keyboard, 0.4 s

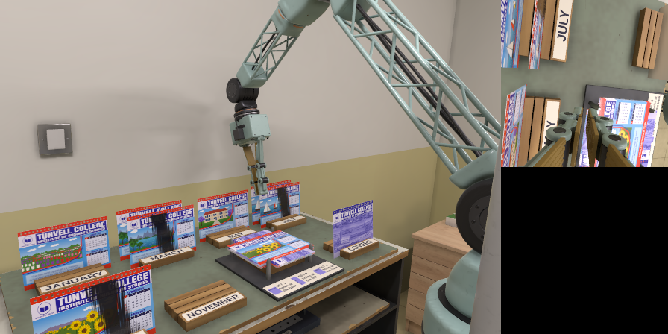R 40 309 1180, 20 95 -25, 59 -32 -74, 8. Camera 498, 0 20 98, 100 -2 0

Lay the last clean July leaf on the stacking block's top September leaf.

> d15 r22 w86 i5 j4
